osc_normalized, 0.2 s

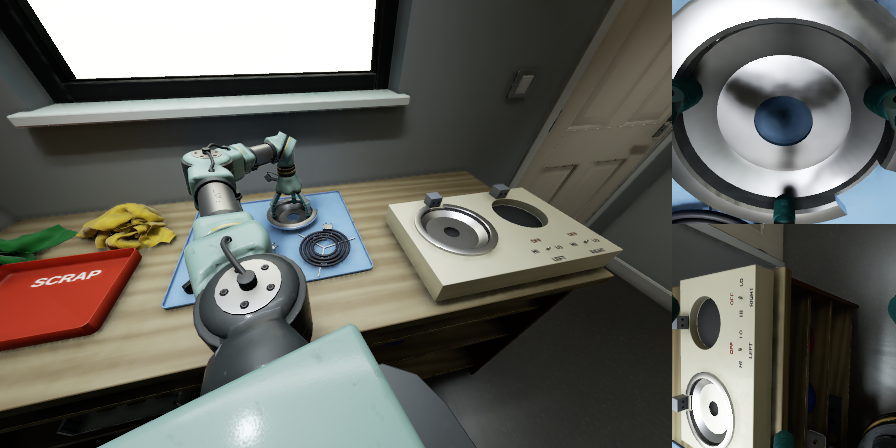R 744 -86 1305, 52 41 -75, -57 -49 -66, 142, tips 0 -82 147, 71 41 147, -71 41 147. L 211 760 1023, -2 -4 -100, 39 92 -4, 118, tips 0 65 144, 60 -33 148, -58 -33 148. Base. Head 64 40. Camera 62 78 1528, 33 69 -64, 90 -44 0

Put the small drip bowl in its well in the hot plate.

[0.002, 0.005, -0.001, 0.000, 0.000, 0.000, -1.00, 0.000, 0.000, 0.000, 0.000, 0.000, 0.000, 0.000, 0.000, 0.000, 0.001, 0.005, 0.047, 0.000, 0.000, 0.000, -1.00, 0.000, 0.000, 0.000, 0.000, 0.000, 0.000, 0.000, 0.000, 0.000, 0.000, 0.000, 0.000, 0.000, 0.000]
